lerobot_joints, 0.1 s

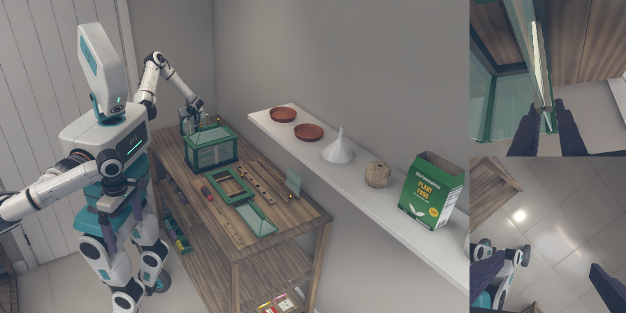R joints 159 73 -130 119 -62 105 -137, 320 -349 342, 0 0 -100, 0 -100 0, 128. L joints 33 122 -88 109 -116 70 -35, -4 731 133, -55 50 -67, -67 -74 0, 22. Torso joints 395. Base. Camera 888 -999 1159, -26 79 -56, 95 32 0
{"right_j1.pos": 158.6, "right_j2.pos": 73.2, "right_j3.pos": -129.6, "right_j4.pos": 119.4, "right_j5.pos": -61.7, "right_j6.pos": 105.3, "right_j7.pos": -136.5, "right_grip.pos": 100, "left_j1.pos": 32.6, "left_j2.pos": 121.6, "left_j3.pos": -87.7, "left_j4.pos": 108.7, "left_j5.pos": -116.4, "left_j6.pos": 69.9, "left_j7.pos": -35.0, "left_grip.pos": 17, "t1.pos": 395.4, "forward.pos": 0.0, "left.pos": 0.0, "turn_left.pos": 0.0}

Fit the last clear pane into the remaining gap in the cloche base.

{"right_j1.pos": 158.6, "right_j2.pos": 73.2, "right_j3.pos": -129.6, "right_j4.pos": 119.4, "right_j5.pos": -61.7, "right_j6.pos": 105.3, "right_j7.pos": -136.5, "right_grip.pos": 100, "left_j1.pos": 32.6, "left_j2.pos": 122.0, "left_j3.pos": -87.1, "left_j4.pos": 109.5, "left_j5.pos": -116.2, "left_j6.pos": 70.6, "left_j7.pos": -34.9, "left_grip.pos": 17, "t1.pos": 395.4, "forward.pos": 0.2, "left.pos": 0.2, "turn_left.pos": 0.0}
